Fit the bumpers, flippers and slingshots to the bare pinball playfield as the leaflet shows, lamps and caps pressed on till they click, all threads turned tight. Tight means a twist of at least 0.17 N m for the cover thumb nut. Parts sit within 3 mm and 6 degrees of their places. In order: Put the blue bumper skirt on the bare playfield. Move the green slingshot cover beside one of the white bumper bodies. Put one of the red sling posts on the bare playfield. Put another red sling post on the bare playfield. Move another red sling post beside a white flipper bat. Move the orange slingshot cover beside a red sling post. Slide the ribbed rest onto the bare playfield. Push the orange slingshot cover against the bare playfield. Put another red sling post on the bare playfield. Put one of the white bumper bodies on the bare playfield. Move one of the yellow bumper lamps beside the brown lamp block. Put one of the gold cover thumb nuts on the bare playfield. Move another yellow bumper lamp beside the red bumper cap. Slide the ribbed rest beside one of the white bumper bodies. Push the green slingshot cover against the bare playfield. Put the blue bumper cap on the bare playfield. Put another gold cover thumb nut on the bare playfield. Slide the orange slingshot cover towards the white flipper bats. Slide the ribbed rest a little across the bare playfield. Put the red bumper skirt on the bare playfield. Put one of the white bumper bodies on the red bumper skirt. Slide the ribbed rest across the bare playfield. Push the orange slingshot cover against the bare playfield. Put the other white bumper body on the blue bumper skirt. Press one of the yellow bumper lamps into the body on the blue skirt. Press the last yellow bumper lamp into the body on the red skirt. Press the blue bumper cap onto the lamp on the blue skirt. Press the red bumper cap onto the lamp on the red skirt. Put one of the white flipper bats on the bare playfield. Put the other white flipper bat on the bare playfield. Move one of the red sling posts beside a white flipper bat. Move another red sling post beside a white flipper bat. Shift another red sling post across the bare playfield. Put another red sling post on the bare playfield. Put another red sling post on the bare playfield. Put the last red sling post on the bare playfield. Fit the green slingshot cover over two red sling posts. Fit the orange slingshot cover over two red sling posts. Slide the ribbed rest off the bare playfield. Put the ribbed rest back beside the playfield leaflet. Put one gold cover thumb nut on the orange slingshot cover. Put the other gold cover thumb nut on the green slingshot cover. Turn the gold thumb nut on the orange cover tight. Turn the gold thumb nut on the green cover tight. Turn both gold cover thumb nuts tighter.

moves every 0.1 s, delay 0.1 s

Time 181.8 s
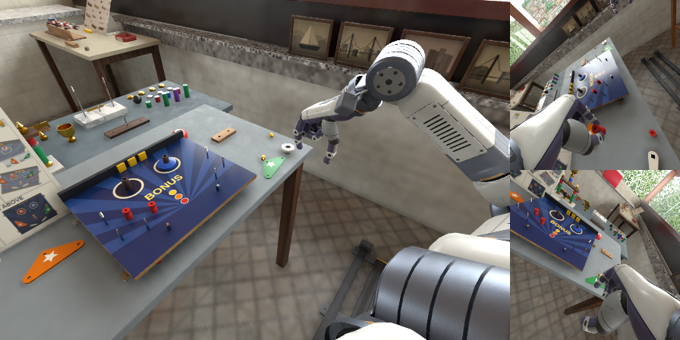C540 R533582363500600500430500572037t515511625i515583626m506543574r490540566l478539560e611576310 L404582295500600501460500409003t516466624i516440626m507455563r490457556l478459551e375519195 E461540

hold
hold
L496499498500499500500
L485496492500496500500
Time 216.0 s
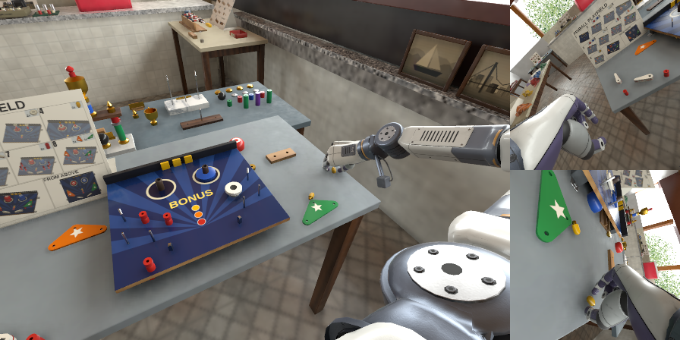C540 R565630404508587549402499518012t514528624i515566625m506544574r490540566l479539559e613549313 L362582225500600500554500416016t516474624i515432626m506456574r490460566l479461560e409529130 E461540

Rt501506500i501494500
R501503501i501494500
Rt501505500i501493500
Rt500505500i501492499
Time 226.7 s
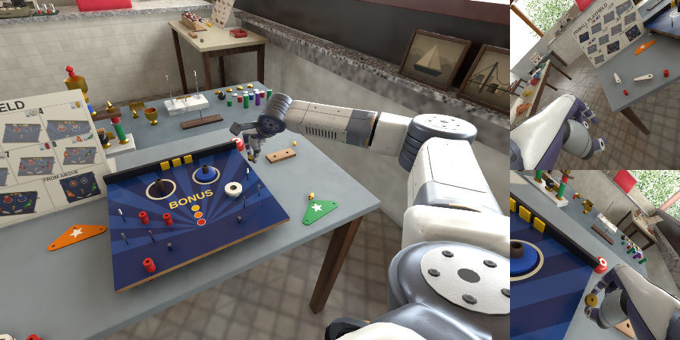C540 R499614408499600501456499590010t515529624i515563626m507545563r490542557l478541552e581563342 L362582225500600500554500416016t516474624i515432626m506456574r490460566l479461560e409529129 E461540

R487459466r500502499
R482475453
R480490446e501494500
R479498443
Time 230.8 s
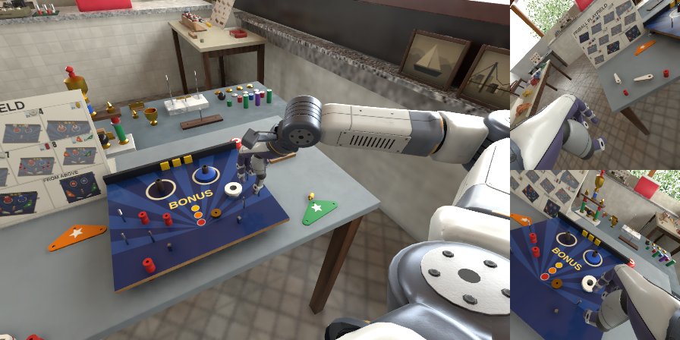C540 R503605364482596478438506578020t515522625i515572626m506543574r490540566l479539560e604555324 L362582225500600500554500416016t516474624i515432626m506456574r490460566l479461560e409529129 E461540

R555501530488489513500e523491473
R554502529488489513500e514498483
R553501528488488514500
R552501527488488513500
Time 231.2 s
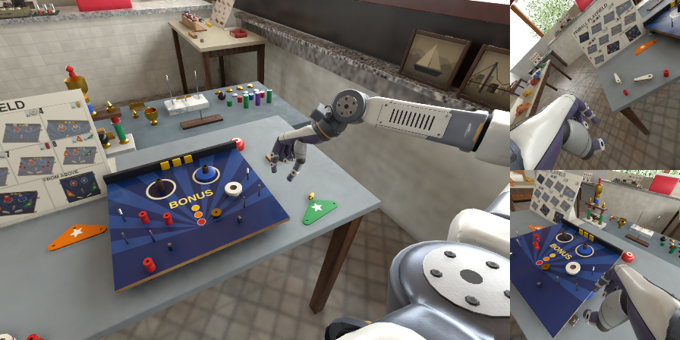C540 R524605374470587460427506568021t515522625i515572626m506543574r490540566l479539560e610553316 L362582225500600500554500416016t516474624i515432626m506456574r490460566l479461560e409529129 E461540

R551502527488488513500
R545504524489488512500
R537509520490489512500
R528521515493492508500
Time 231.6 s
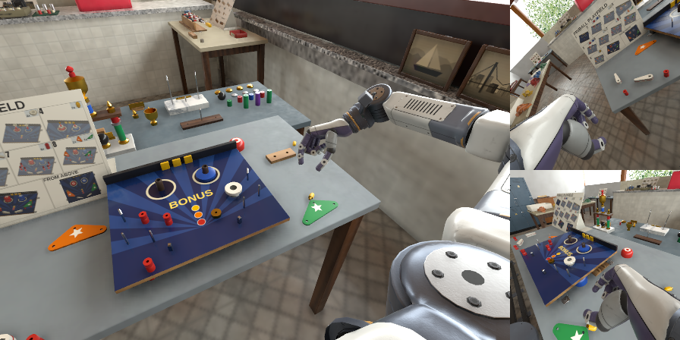C540 R543606383463572442416500553021t515522625i515572626m506543574r490540566l479539560e605555323 L362582225500600500554500416016t516474624i515432626m506456574r490460566l479461560e409529129 E461540

R521537511496496504500
R514543506
R507536503
R502521501
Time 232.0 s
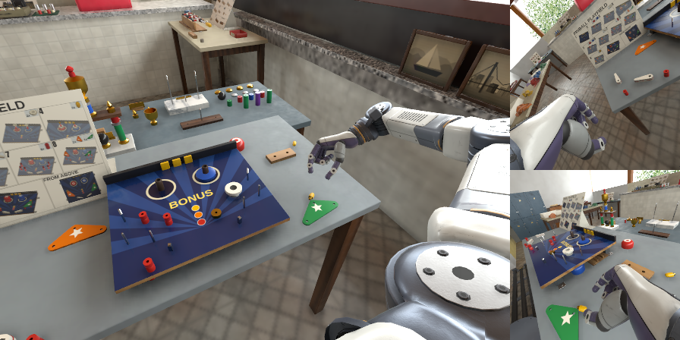C540 R548621385463570439414500552021t515522625i515572626m506543574r490540566l479539560e599560329 L362582225500600500554500416016t516474624i515432626m506456574r490460566l479461560e409529129 E461540

R500509500
hold
hold
R497505496t500506500i499495500
R494510492500499500500t501505499i500495499m500500499r500500499
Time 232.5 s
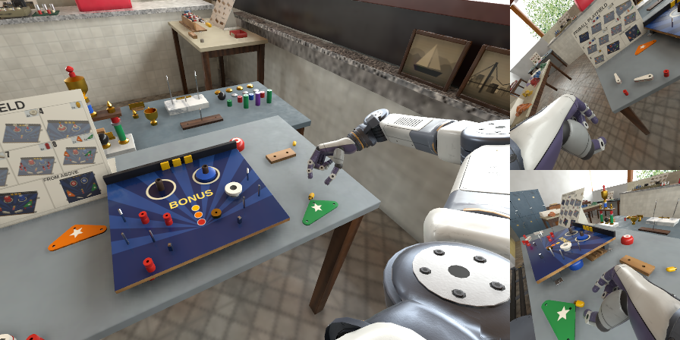C540 R548622385463571439414500552020t515522625i515572626m506543574r490540566l479539560e599560330 L362582225500600500554500416016t516474624i515432626m506456574r490460566l479461560e409529129 E461540

R490517485t500504500i500495500m500501500r499500500
R489520483t500504499i500495499m500500499r500500499
R490518484t500501500i500499500m500500501r500500501
R494512489t500504499i500495499m500499500r500500499
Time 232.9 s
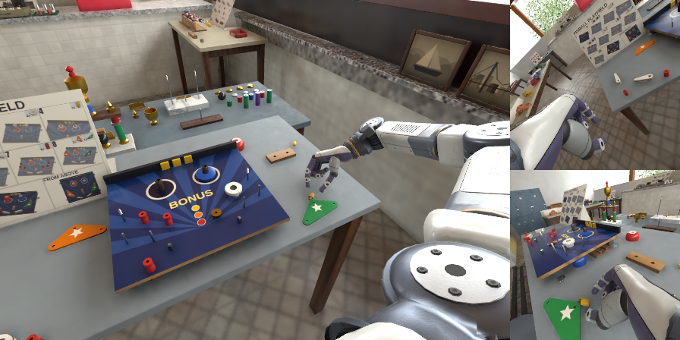C540 R544629380464571439414500551011t515528624i515565625m506544574r490540566l479539560e600560328 L362582225500600500554500416016t516474624i515432626m506456574r490460566l479461560e409529129 E461540

R497506494t500499500i500501500m500500501r500500501
R499503498
Rt499497501
hold
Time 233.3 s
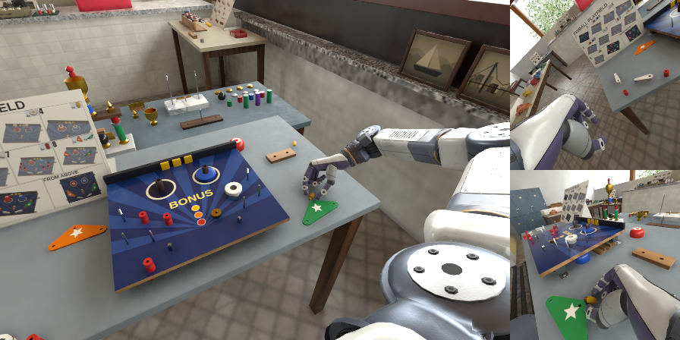C540 R543631378464571439414500551010t516529624i516565625m506544575r490540567l479539560e600560328 L362582225500600500554500416016t516474624i515432626m506456574r490460566l479461560e409529129 E461540

Rt499500500i500499500m500500499r500500499
Rt499505499i500494499m500500497r500500497l500501498
Rt500509498i501490498l501500497
Rt500509498i501491498m500500497r500500497l501501497
Rt500508498i501493498m500500497r500500497l501501497
Rt499505499i501495499m500500497r500500497
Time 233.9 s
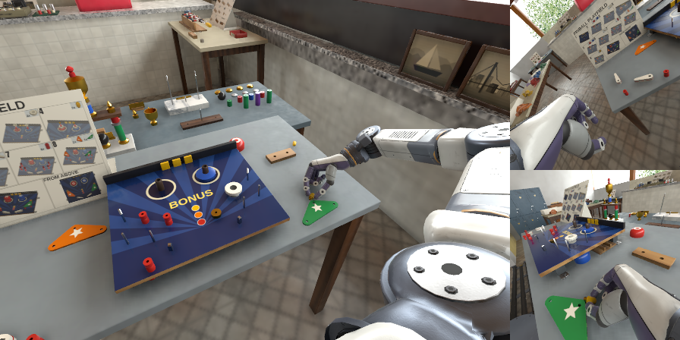C540 R543631378464571439414500551002t517534623i516559624m506544571r490540563l479540556e600560328 L362582225500600500554500416016t516474624i515432626m506456574r490460566l479461560e409529129 E461540

Rt499506498i501495498m500500497r500500497l500500498
Rm500500497r500500497l500500498
Rt499507498i501493498m500500497l500500498
R500499500t499504500i500497500m500500497r500501497l500501498
R500497500t499502500i500498500r500501498
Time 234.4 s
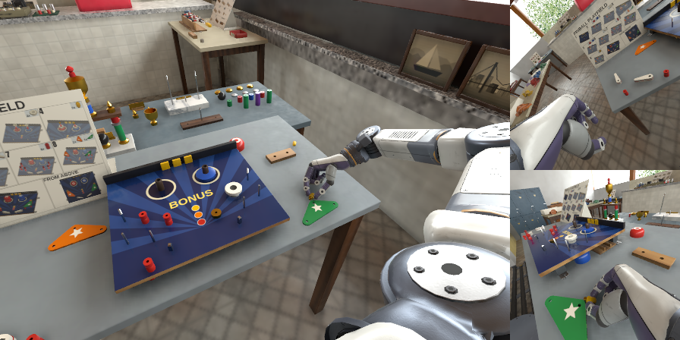C540 R543631378464571439414500551001t517535623i516558624m507544566r490540558l479540553e600560328 L362582225500600500554500416016t516474624i515432626m506456574r490460566l479461560e409529129 E461540

R499492500t499501500i500499500m500501498r500501499
R499486500t500502499i500497499m500501500r499502500l500500501
R497476505m500500501r499501501
R493466512500501500500m500500502
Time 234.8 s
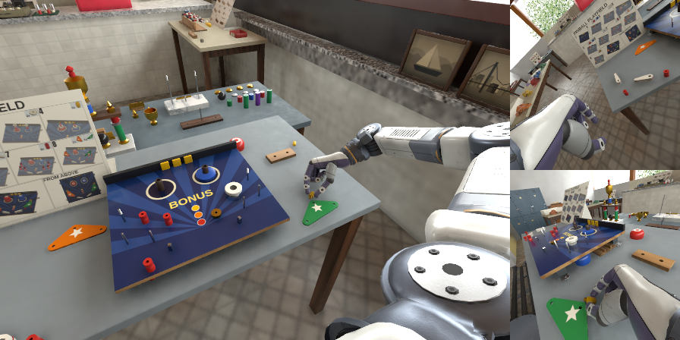C540 R543626378464571439414500551002t516534623i516559624m507545565r490542558l478541553e602559327 L362582225500600500554500416016t516474624i515432626m506456574r490460566l479461560e409529129 E461540

R489467519500506500500t500503500r500500501
R488479521500513500500m500500501r500500501
R485492525500519500500l501499501
R482498530500521500500t500504499
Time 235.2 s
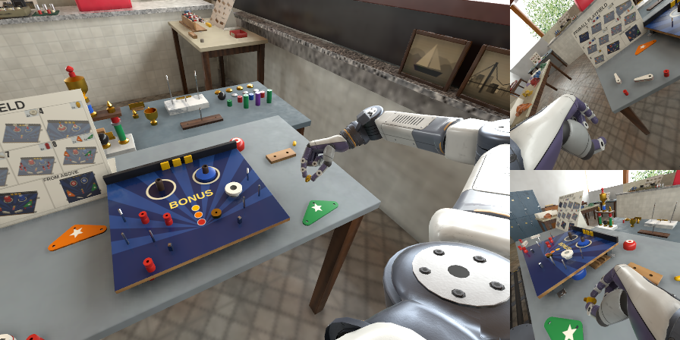C540 R538616387456571445422500563002t516534624i516559624m507544566r490542559l478541553e602558326 L362582225500600500554500416016t516474624i515432626m506456574r490460566l479461560e409529129 E461540

R478500535500521500500t501505498i501496499
R476500538500521500500t501506498i501495499m500500499r500501499l500501499
R476500538500521500500t501506498i501493498m500500498r500501498l500501498
R477500537501521500500t501507498i501492497
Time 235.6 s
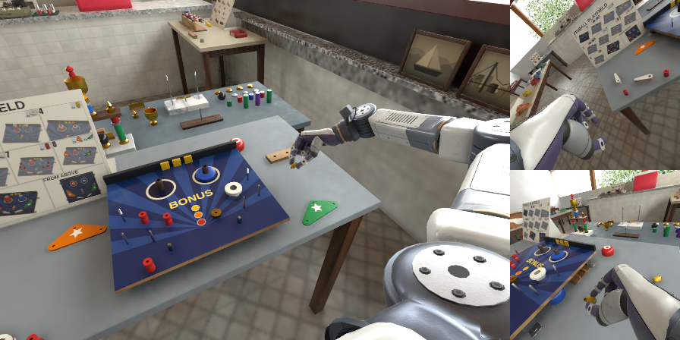C540 R530616400443571457440501580001t516535623i516559625m507544566r490542559l478541553e599559329 L362582225500600500554500416016t516474624i515432626m506456574r490460566l479461560e409529129 E461540

R477500537501521500500t501508498i501491497m500501498r500501498l500501498
R476500537501521500500e487501512
R475501538500521500500t501509498
R475501538500522500500t501509497r500500499
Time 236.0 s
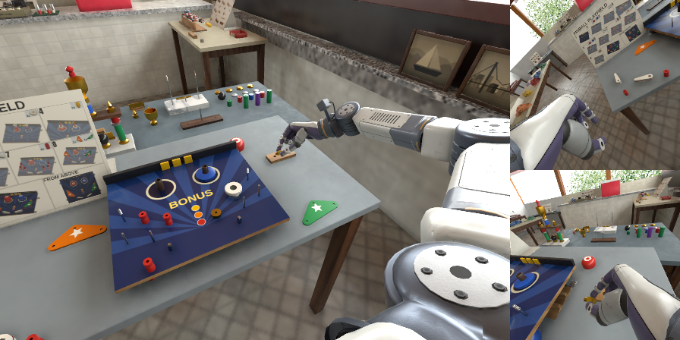C540 R521616415434571475465500593001t516535624i516558624m507545563r490543557l478542551e593561334 L362582225500600500554500416016t516474624i515432626m506456574r490460566l479461560e409529129 E461540

R476502535500522499500
R479501532501522499500
R482507527501518500500
R485520523501512500500
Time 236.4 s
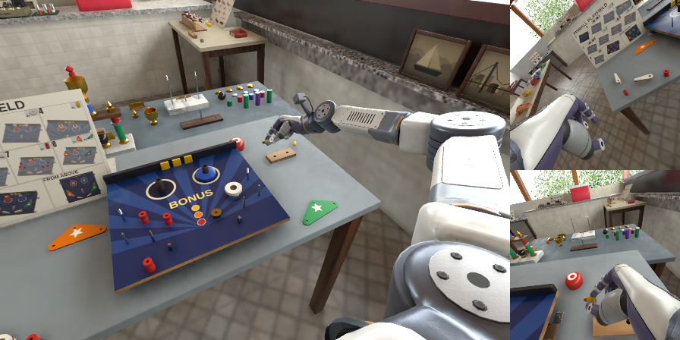C540 R512617429430571494493501600001t516535623i516558625m507545563r490543556l478542551e586560340 L362582225500600500554500416016t516474624i515432626m506456574r490460566l479461560e409529129 E461540

R489529517500507500500
R494529510
R499522503t501507498i501493498m500500499
R501515500t501504499i501496499
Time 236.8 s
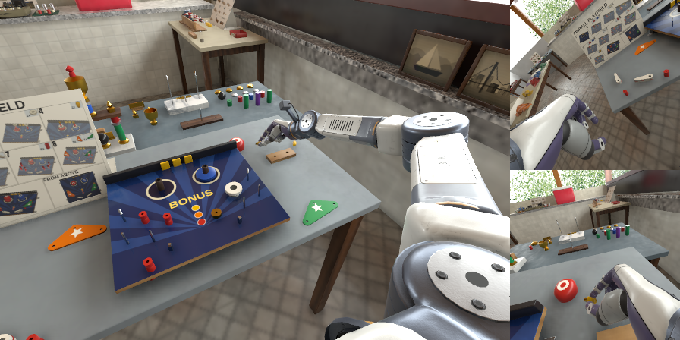C540 R508626435429570500501501600001t516535623i516558625m507545563r490543556l478542551e580566343 L362582225500600500554500416016t516474624i515432626m506456574r490460566l479461560e409529129 E461540

R501510499t500503499i500497499m500499501r500500501l501499501
R500508500m500499503r500499502l501499502
R499505500r500499502
Rm500500502r500499502l500499502
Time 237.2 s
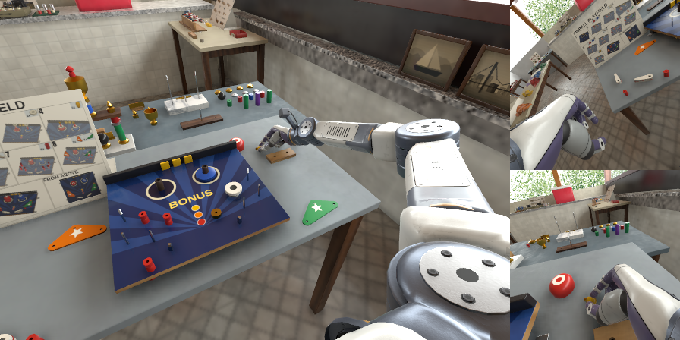C540 R508630435429570501501500600001t516535624i516559625m507544565r490542558l479541552e579568343 L362582225500600500554500416016t516474624i515432626m506456574r490460566l479461560e409529129 E461540

Ri501496499
Rt501505499i501494499
Rt501504499i501496499r500501499l500501499
Rt500502500i500497499l500501500
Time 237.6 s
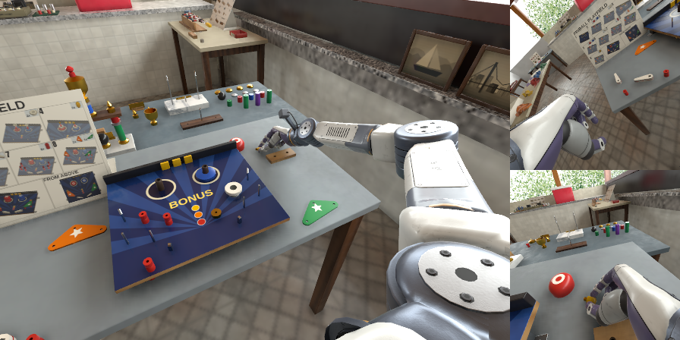C540 R508630435429571501501500600001t517535624i516559625m507544566r490542559l478540553e579568343 L362582225500600500554500416016t516474624i515432626m506456574r490460566l479461560e409529129 E461540

Rt500501500i500499500r500499500l501500500
Rt500499500i500501500r500499501l500499501
Rt500497500i500503500
Rt500495500i500505500
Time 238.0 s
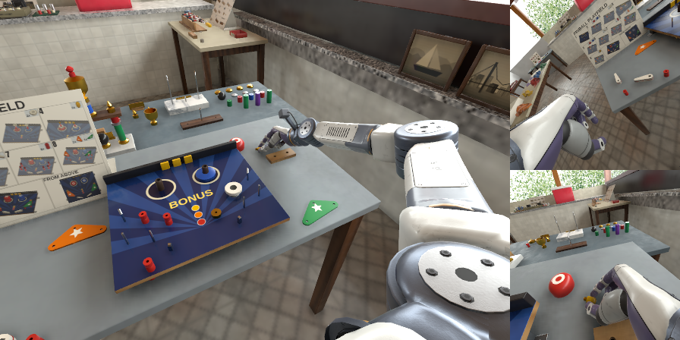C540 R508630435429571501501500600003t517534624i516560625m507544566r490541559l478540554e579568343 L362582225500600500554500416016t516474624i515432626m506456574r490460566l479461560e409529129 E461540

Rt499482500i499519500m500500502r500500502l500500502
Rt498479500i499523500l501499504
Rt498480500i499523499m499500506l501499504
Rt499491500i499515499r500500502
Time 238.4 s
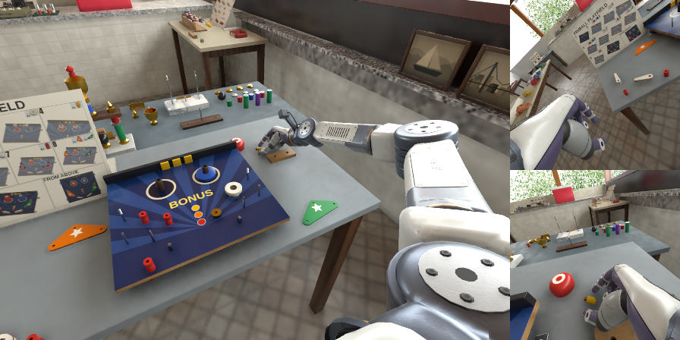C540 R508630435429571501501500600034t516514624i515582625m507544569r490541561l479539557e579568343 L362582225500600500554500416016t516474624i515432626m506456574r490460566l479461560e409529129 E461540

Rt499496500m500499505l500500502
Rt498499500i499498501r500500502
Rt499506500i500494501r500499503
R500500500t500511500i501488501m500500499r500499501l501500499
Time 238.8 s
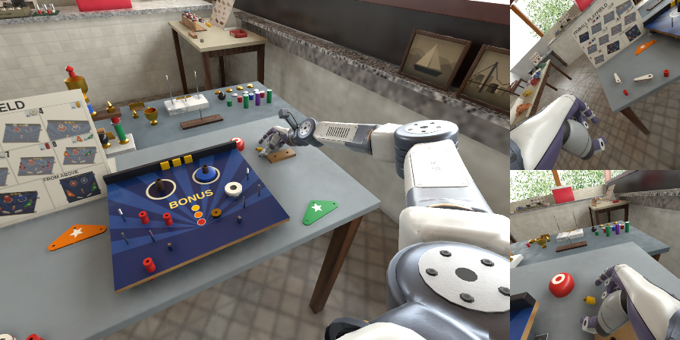C540 R508630435429570501501500600038t515511624i515587625m507543574r490541564l478539559e579568343 L362582225500600500554500416016t516474624i515432626m506456574r490460566l479461560e409529129 E461540

R500494500t500516499i501485500m500500497r500500497l501501497
R500484500r500500497
R500468496t499494500i499502500m500500502r500500502l500500502e510476498
R500458490500499500500r500500504l500499503e516470494
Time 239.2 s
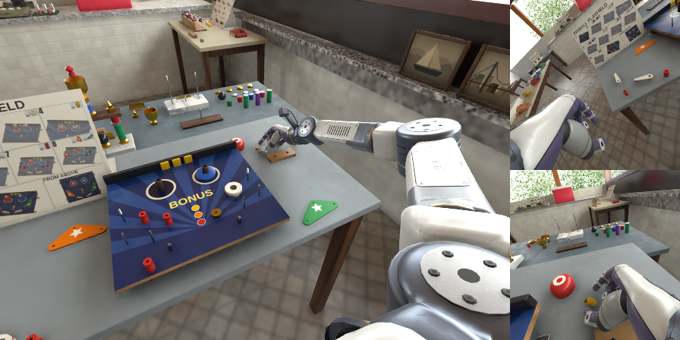C540 R508627435429571501501500600017t515526623i516573625m507543571r490541562l479540556e580564342 L362582225500600500554500416016t516474624i515432626m506456574r490460566l479461560e409529129 E461540

R500462482500494501500r500500502
R500475475500488501500r500500501
R500488469499483502500
R499495464499480503500
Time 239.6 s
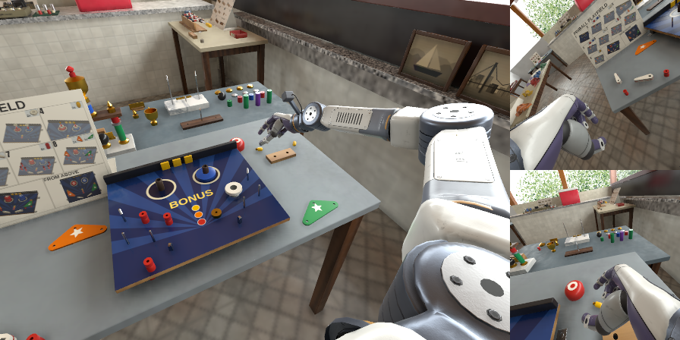C540 R508614427429570494491500600031t515515624i515579625m507543574r490540565l479539559e588559339 L362582225500600500554500416016t516474624i515432626m506456574r490460566l479461560e409529129 E461540

R499498459499479504500
R499500458500480504500
R499507464500483503500
R499516472499487502500
